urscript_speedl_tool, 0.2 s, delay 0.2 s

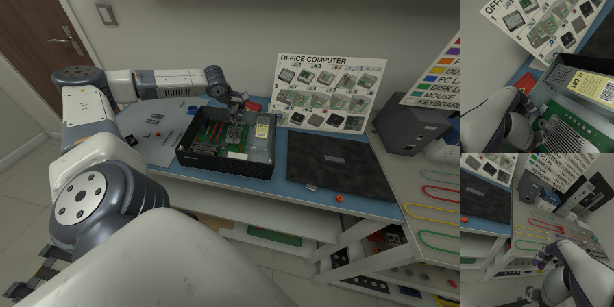R 454 322 -6, 0 100 0, 71 0 70, 37, tips 15 20 124, 24 73 125, 6 73 125, -10 40 66, -22 39 60. L 27 433 585, 0 100 -1, -59 0 -81, 14, tips 16 -27 125, 15 -67 126, 6 -44 74, -10 -41 66, -21 -39 60. Base. Head 45 48. Camera 509, 0 74 67, 100 0 0

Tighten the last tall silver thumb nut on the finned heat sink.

speedl(in_tool([0.000, 0.000, 0.000, 0.00, 0.00, 0.00]), a=5) # right
rq_move(156) # right
set_thumb([0.000, 0.000, 0.000]) # right
set_index([0.000, 0.000, 0.000]) # right
set_middle([0.000, 0.000, 0.000]) # right
set_ring([0.000, 0.000, 0.000]) # right
set_little([0.000, 0.000, 0.000]) # right
speedl(in_tool([-0.002, -0.003, 0.000, 0.00, 0.00, -2.16]), a=5) # left
rq_move(219) # left
set_thumb([0.000, 0.000, 0.000]) # left
set_index([0.000, 0.000, 0.000]) # left
set_middle([0.000, 0.000, 0.000]) # left
set_ring([0.000, 0.000, 0.000]) # left
set_little([0.000, 0.000, 0.000]) # left
set_base([0.000, 0.000, 0.00])
set_head([0.00, 0.00])
